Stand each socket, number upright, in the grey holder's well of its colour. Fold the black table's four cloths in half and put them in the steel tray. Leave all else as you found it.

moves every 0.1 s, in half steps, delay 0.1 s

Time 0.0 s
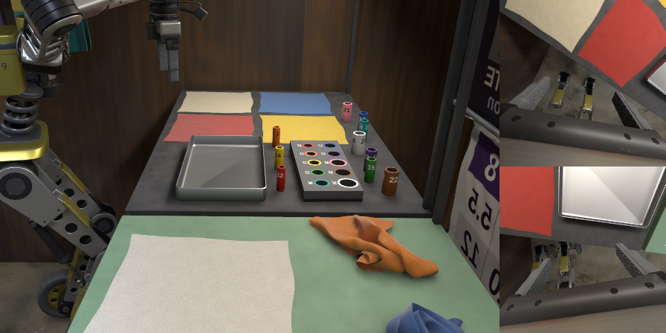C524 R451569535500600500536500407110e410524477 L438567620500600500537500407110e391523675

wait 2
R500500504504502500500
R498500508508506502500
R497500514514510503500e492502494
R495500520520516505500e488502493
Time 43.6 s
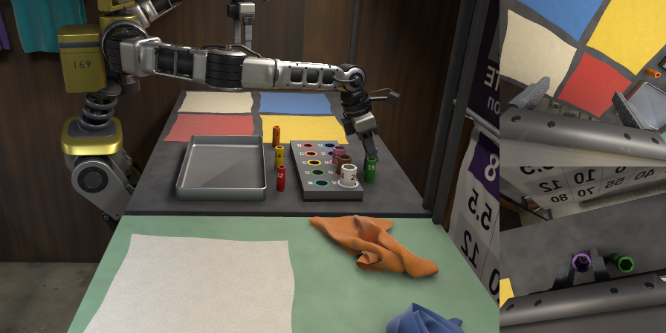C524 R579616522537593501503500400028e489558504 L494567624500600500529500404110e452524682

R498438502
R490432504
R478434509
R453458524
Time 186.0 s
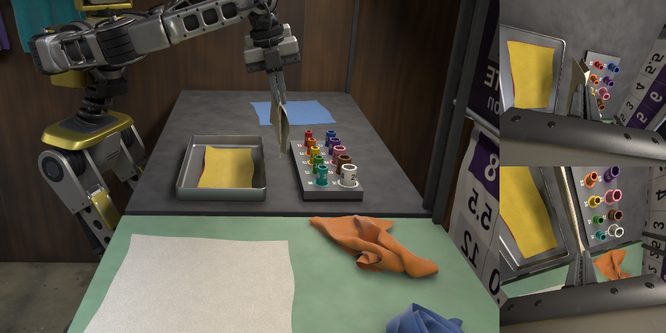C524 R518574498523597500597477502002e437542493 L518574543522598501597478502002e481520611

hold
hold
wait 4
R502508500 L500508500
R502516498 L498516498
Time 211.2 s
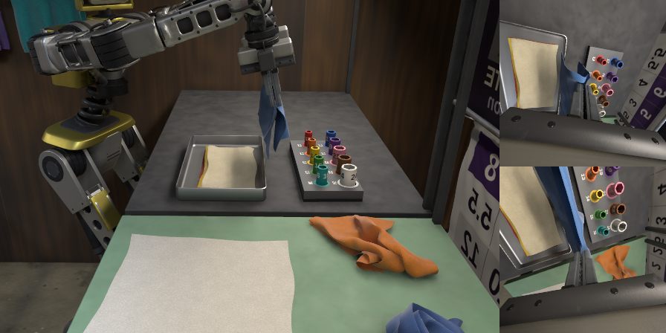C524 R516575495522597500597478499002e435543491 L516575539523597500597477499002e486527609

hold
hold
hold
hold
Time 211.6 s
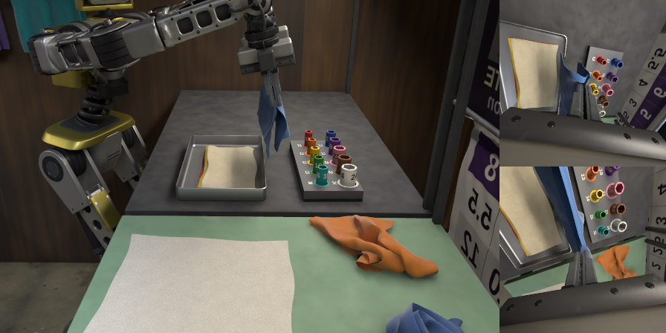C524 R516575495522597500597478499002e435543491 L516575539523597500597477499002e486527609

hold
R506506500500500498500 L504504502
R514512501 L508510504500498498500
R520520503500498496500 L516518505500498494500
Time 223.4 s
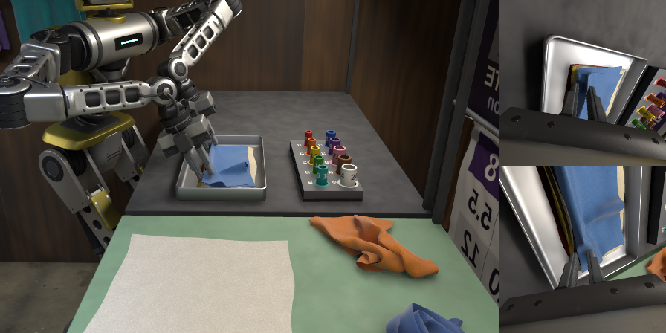C524 R477617495542591501591458502016e388566465 L476617540542591501591458502016e481534597

R482480499 L482480499
R482472499 L482472499
R484464501 L482464501
R486458501500500502513 L484458501500500502513
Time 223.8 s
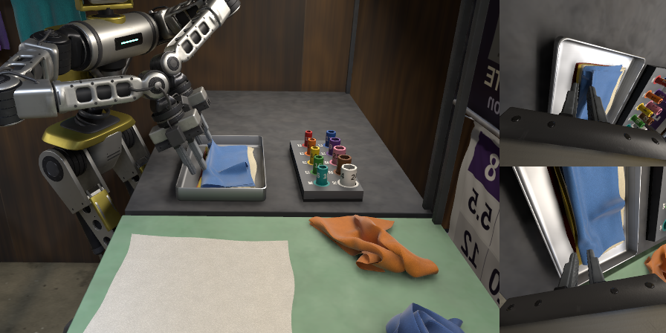C524 R473613495542591501590457502016e384564465 L472613540542591501591458502016e480531596

R492450500500502510500 L494450500500500508500
R500444500501500516512e532476500 L500444500501500516513
R504442500499500520500e544470502 L504442500499500520500
R504442500499500520510 L506442500499500520510
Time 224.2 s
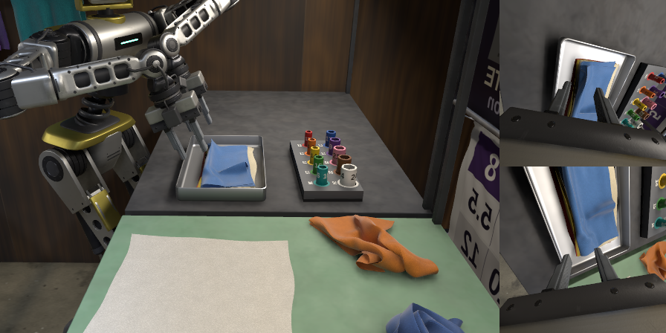C524 R471602495537593501593463502042e386560465 L470602540536593501593464502042e481527600

R506446500501500518500 L506446500501500516500
R504452500501500516506 L504454500501500514506
R504462500499500512500 L502462498501500512500
R504470502498500510500 L502470500500500510500
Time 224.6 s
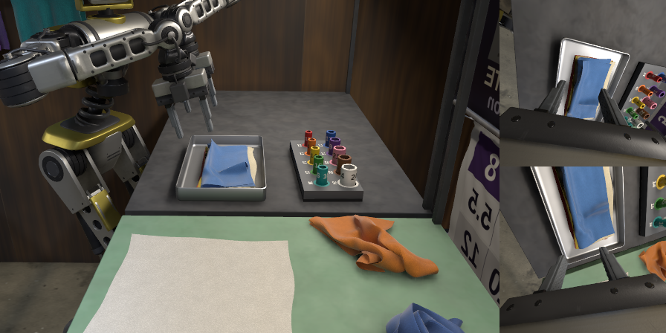C524 R472590495523597501597477502058e395555466 L471590540524597501597476502058e483525606

R502480500 L502480500500500508500
R500488500500500504500 L502488500
R500494500
R502498500500500500503 L500498500500500500503
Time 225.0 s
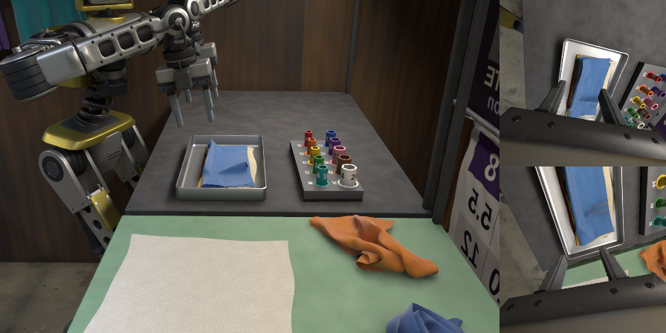C524 R472585495518598500598482502058e399553467 L471585540518598501598482502058e484524608

hold
hold
hold
hold
R504504500500500502496 L504506500500500502496
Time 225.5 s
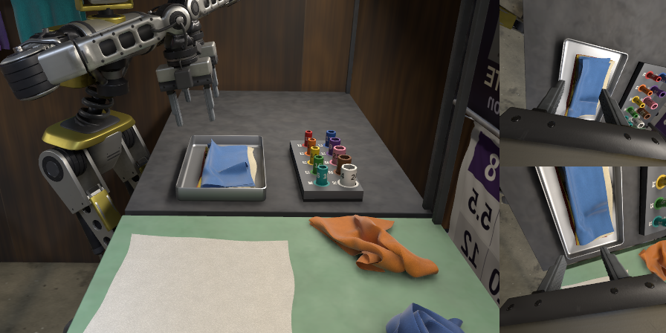C524 R472585495518598500598482502061e400552467 L471585540518598501598482502061e484524608

R510510502500500502490 L510510502500500502490
R518516501500500504500 L518514503498500504500
R524518503500500504491 L520518503498500504490
R530524505500500506500 L526524503500500506500
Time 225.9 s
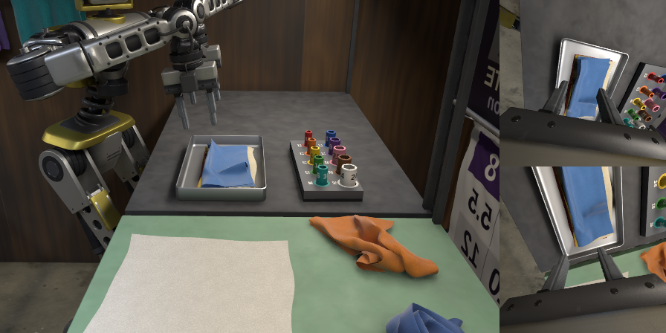C524 R475587495515599500599485502042e402553468 L474587541515599500599485502041e485526609

R536528504500500506488 L532528502500500506489
R542532502498500508500 L536532504500498508500
R544536504498500508489 L538536506498498510488
R546536506500500508500 L540538506498500508500
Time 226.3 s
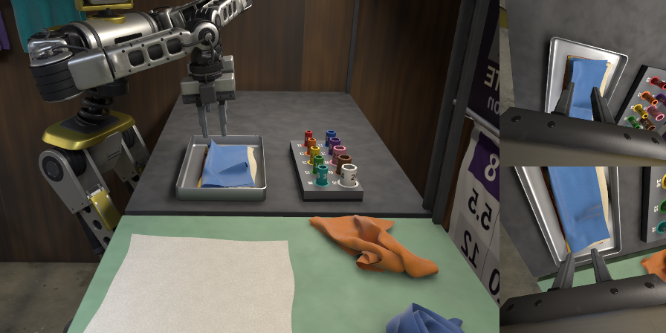C524 R484594496510600500600490502019e411554471 L481594541510600501599490503019e489531611

R546536504500500508490 L540536506500500508490
R544538504498500508500 L538536506500500508500
R540538504498500508493 L534538504498500508494
R532540502500500506500e535506524 L528540505498500508500
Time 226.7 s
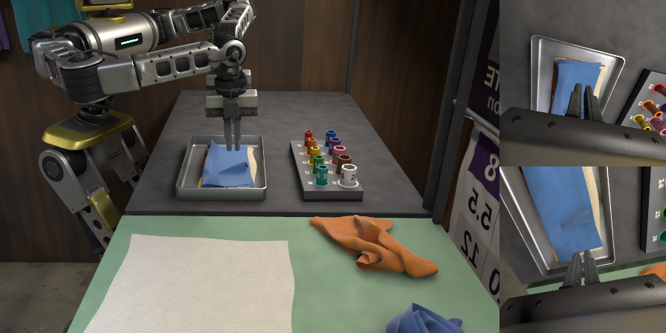C524 R494602497503600500600497502000e422557478 L490602543503600500600497503000e493538614

R524542501500500504500 L522542503500500506500e506522502
R518540501 L514542501
R510540502 L508540500
R504536500 L504536500
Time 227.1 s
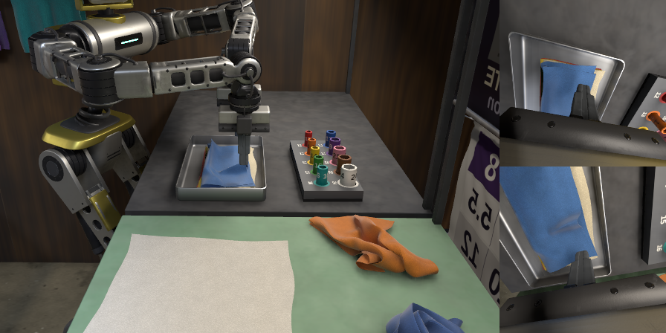C524 R499612498500600500600500502000e428559482 L494612543500600500600500503000e494543614

R502530500 L500532500
R500526500 L500526500
R500520500 L500520500
R500514500 L500514500
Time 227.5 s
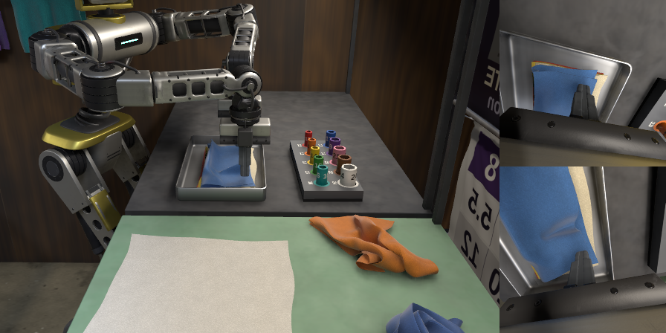C524 R499618498500600500600500502000e428563483 L495618543500600500600500503000e495547614

R500510500 L500508500
hold
hold
L500500500
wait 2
R500500500 L500502500
R500502500
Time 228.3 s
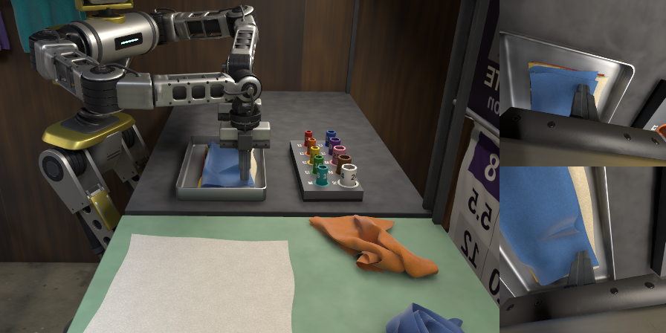C524 R499620498500600500600500502000e428564483 L495620543500600500600500503000e495548613

R500504500 L500504500
R500504500
R500504500 L500504500
hold
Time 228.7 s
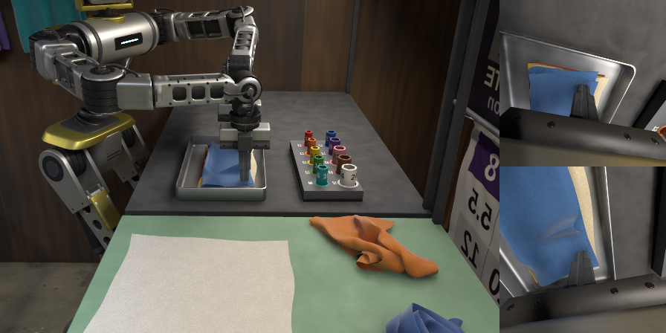C524 R499620498500600500600500502000e428564483 L495620543500600500600500503000e495549613

R500502500 L500502500
R500504500
L500502500
L500504500
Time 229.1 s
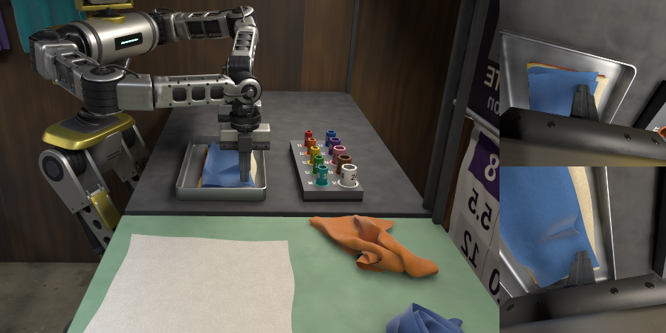C524 R499621498500600500600500502000e428565483 L495621543500600500600500503000e495549613

hold
L500502500
R500502500
L500502500
R500502500
